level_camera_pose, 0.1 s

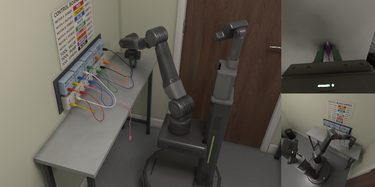R -38 1162 1877, 2 100 9, 97 0 -23, 25. Base. Camera 1177, 1 60 80, 100 -1 0
R490790719502600509597500477025 B500500500

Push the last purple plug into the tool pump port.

R490790719502600510597500477000
